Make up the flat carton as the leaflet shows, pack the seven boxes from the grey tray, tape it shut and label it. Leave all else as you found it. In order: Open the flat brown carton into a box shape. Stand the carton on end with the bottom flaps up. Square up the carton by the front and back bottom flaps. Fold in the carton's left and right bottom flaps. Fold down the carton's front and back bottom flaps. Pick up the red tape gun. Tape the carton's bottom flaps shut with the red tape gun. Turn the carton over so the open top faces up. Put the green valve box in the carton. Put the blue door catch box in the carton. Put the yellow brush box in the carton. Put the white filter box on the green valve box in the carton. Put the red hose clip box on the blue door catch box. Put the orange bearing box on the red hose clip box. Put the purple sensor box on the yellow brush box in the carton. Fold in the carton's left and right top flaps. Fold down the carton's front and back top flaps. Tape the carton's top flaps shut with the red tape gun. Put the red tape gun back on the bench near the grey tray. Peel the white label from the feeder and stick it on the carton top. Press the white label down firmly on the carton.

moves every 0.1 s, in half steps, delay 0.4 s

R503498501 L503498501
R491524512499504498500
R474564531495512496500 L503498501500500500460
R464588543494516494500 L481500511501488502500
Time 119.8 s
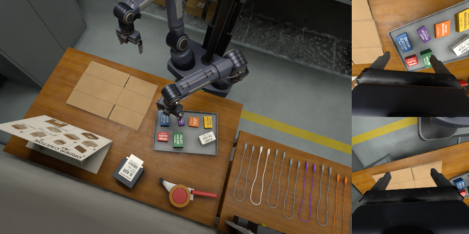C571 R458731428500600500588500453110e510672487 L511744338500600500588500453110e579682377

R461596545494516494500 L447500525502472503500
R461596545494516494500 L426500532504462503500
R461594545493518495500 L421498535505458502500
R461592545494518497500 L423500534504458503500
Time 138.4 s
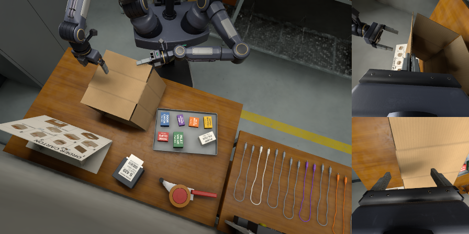C571 R416712385508600496593491464110e435625457 L462728401404514475508597523003e596716414

R467458519507528496500 L406446546539472492500
R469456518507530496500 L428428538543466494500
R468456516507526496500 L449424524545464498500
R465454515505520497500 L463426512547464501500
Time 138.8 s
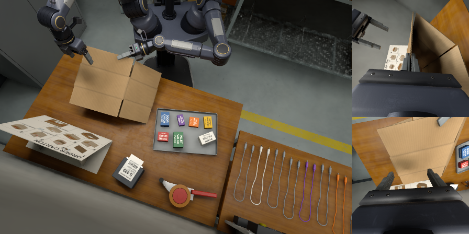C571 R406702389509600498590491458078e434625459 L437723408409527469511589545003e566703406

R466452512505520497500 L480436488548468503500
R466452510505524497500 L498450464545474507500
R476458502507526496500 L511466434541484507500e515510494
R486464492507528496500 L518476410541492507500e530526488
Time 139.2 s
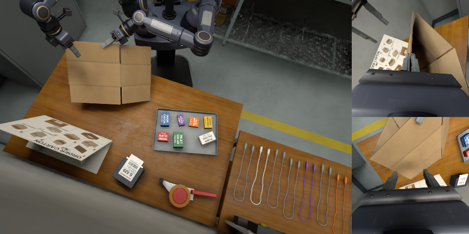C571 R399694392512599500581490442070e434626458 L425710413419540458500572570003e547691408

R498478485507530496500 L521488394539496508500e530532488
R511490482507530496500 L522494389537498509500e522536490
R529500486507530496500 L522502391536500507500e503538494
R543506492507528496500 L520510401533500506500
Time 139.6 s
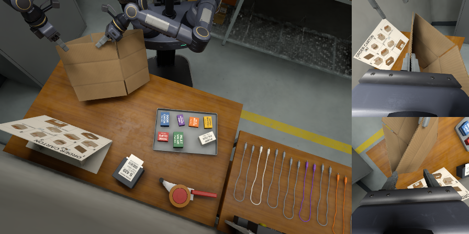C571 R392684393515599502569491428070e433627454 L424700403424552461485544589003e542687410

R554512497507528496500 L520516409529498507500
R559516503505524497500 L517520417524498505500
R559520508505522497500 L514522435514500504500
R559520511504522495500 L511522450
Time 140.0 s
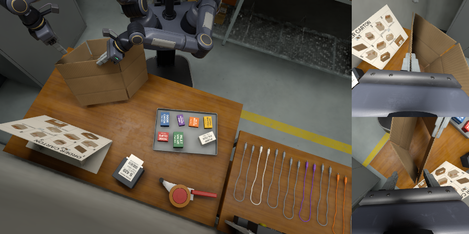C571 R397683389519598504548494413070e433628449 L429701376421557479483512598003e546696407

R557520512504524495500 L508518466500498500500
R555518513507526496500 L506510478
R554520511505520497500 L503506489
R554520511 L503502496
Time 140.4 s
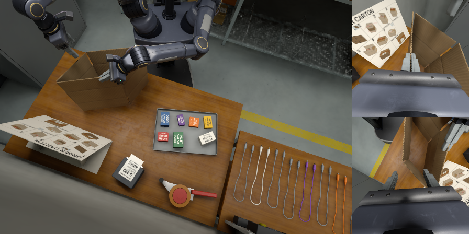C571 R408687389522597505533497406070e435626454 L432705362419557486483500598003e543699408

R543514510
hold
hold
hold
